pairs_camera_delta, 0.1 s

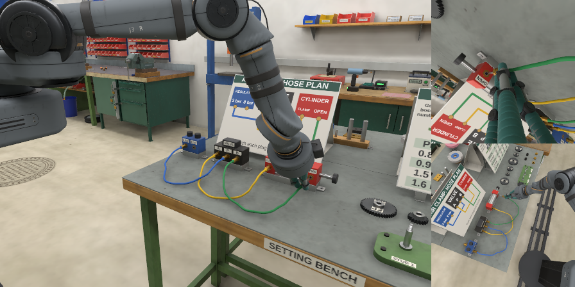R 241 111 807, 38 51 77, -42 84 -35, 10. Camera 1283, 0 -94 -34

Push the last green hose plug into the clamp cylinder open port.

position x=+2 y=-1 z=+1 rotation rx=+0.0 ry=-0.5 rz=-0.2 grip=-10
